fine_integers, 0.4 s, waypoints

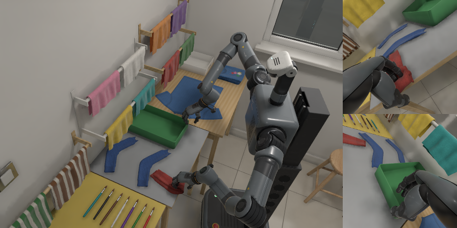R 408 -212 126, -1 -1 -100, 97 23 -1, 35, tips 17 21 124, 26 72 125, 6 72 125, -15 73 121. L 412 175 23, 5 -2 -100, -96 29 -5, 47, tips 16 -15 124, 26 -79 125, 6 -79 124, -15 -78 121. Base. Camera 465 1039 1346, 4 -73 -68, -99 -12 7
40777,-21192,12616,-19542,-24571,128,3490,1716,2095,12371,2585,7243,12467,560,7227,12478,-1490,7280,12099,41226,17472,2261,-18519,25013,-659,4672,1636,-1540,12362,2643,-7866,12484,560,-7857,12445,-1537,-7812,12131,0,0,0

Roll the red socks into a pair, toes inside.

40800,-21188,12604,-19545,-24570,138,3512,1700,2048,12368,2600,7309,12471,560,7221,12482,-1504,7336,12102,40515,17711,1307,-17550,23676,-3651,4741,1643,-1503,12363,2634,-7863,12487,560,-7884,12448,-1537,-7909,12131,2,2,3
